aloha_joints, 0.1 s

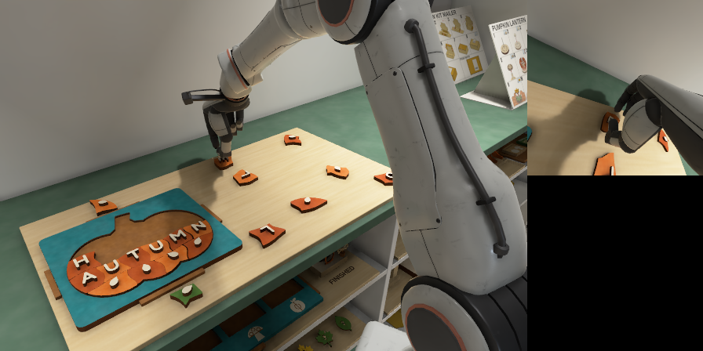R joints 35 30 90 -13 25 4, 670 -405 852, 4 -1 -100, 77 -63 4, 8, tips 25 46 155, 25 88 157, 9 62 105, -14 57 93, -31 55 85. Torso joints 397. Base. Camera 110 336 1313, 43 -75 -50, -87 -49 -3
[0.603, 0.519, 1.563, -0.224, 0.437, 0.065, 0.06, 0.025, 0.046, 0.155, 0.025, 0.088, 0.157, 0.009, 0.062, 0.105, -0.014, 0.057, 0.093, -0.031, 0.055, 0.085, 0.397, 0.000, 0.000, 0.000]

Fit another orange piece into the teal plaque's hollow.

[0.599, 0.535, 1.590, -0.352, 0.362, 0.245, 0.06, 0.025, 0.045, 0.155, 0.025, 0.088, 0.157, 0.009, 0.062, 0.106, -0.014, 0.057, 0.093, -0.030, 0.055, 0.085, 0.397, 0.000, 0.000, 0.000]
